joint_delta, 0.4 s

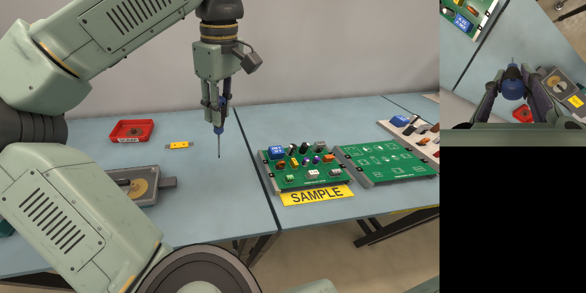R joints -44 117 52 107 50 113 68, 547 -117 245, 0 0 -100, -52 86 0, 31. Torso joints 587. Base. Head -17 45. Camera 234 -24 459, 68 -21 -71, -29 -96 0

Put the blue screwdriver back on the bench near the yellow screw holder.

R518519569431554498476470 B500500500
